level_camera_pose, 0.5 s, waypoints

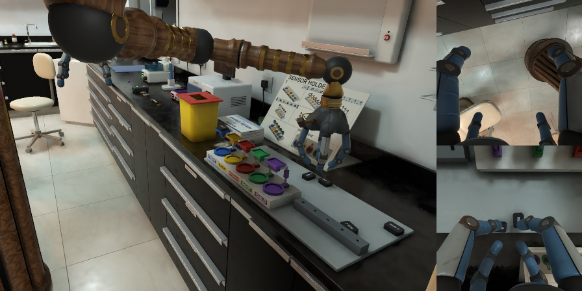R 338 423 904, -1 100 0, 26 0 97, 50, tips 0 -34 179, 35 0 179, 0 35 179, -35 0 179. L -485 242 1184, 0 100 0, 90 0 -45, 195, tips 0 110 179, 110 0 179, 0 -110 179, -110 0 179. Base. Camera 506, 1 39 92, 100 -4 0
R585606476499600500526500597050t500500500i500500500m500500500r500500500 L379560546500600500590500455195t500500500i500500500m500500500r500500500 B500500500

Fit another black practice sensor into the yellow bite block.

R594608472500600500525500597050t500500499m501501500r500500501 L379561546500600500589500455195
